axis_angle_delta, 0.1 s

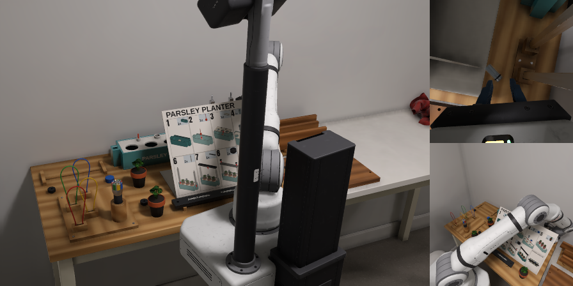R 582 -330 63, 4 33 -94, 99 11 8, 37. Base. Camera -875 784 984, 74 -50 -46, -55 -84 3

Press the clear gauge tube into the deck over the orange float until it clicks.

position: -0.4 0.7 -0.7; rotation: 0.20 -0.02 0.98 8.9
base: 0.0 0.0 0.0
